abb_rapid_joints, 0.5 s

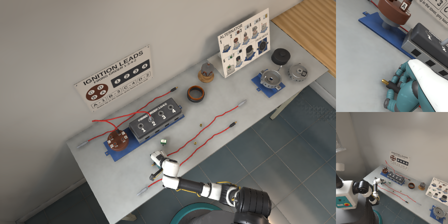R joints -3 11 100 -12 -67 47, 427 -345 -4, 6 5 -100, 76 -65 1, 6, tips 18 31 106, 18 59 108, 7 44 74, -10 40 66, -22 39 59. Torso joints 450. Base. Camera 272 -46 1374, 11 -41 -90, -97 -25 -1
MoveAbsJ [-3.0,11.1,100.2,-12.3,-66.7,47.2], vmax, fine, tool0;
g_MoveTo 5.8;
Set_thumb [17.6,30.6,106.3];
Set_index [18.2,59.1,107.8];
Set_middle [6.6,43.6,73.9];
Set_ring [-9.8,40.0,65.7];
Set_little [-21.7,38.9,59.4];
Set_torso [450.0];
Set_base [0.0,0.0,0.0];

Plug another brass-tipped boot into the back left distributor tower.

MoveAbsJ [-3.0,11.1,100.0,-12.2,-66.6,47.2], vmax, fine, tool0;
g_MoveTo 0.0;
Set_thumb [19.9,50.2,97.0];
Set_index [21.8,41.2,97.9];
Set_middle [6.6,43.9,67.9];
Set_ring [-9.8,40.0,61.0];
Set_little [-20.1,39.9,54.1];
Set_base [0.2,0.0,0.0];
